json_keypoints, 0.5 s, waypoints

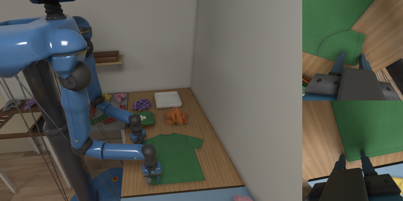R 332 -297 20, 7 -2 -100, 98 -19 7, 43. L 312 -26 21, 6 3 -100, -93 -36 -7, 41. Camera 204 -869 895, 20 83 -53, 96 -26 -5
{"right": {"points": [323.6, -295.6, 139.3, 300.9, -291.5, 17.3, 363.0, -303.5, 21.9]}, "left": {"points": [304.5, -28.9, 140.7, 283.5, -36.7, 18.9, 340.3, -14.9, 23.0]}}

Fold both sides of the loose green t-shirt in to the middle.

{"right": {"points": [323.0, -296.0, 132.9, 300.6, -292.0, 10.9, 362.2, -303.9, 15.5]}, "left": {"points": [304.8, -29.1, 134.7, 283.8, -37.0, 12.9, 340.6, -15.2, 17.0]}}
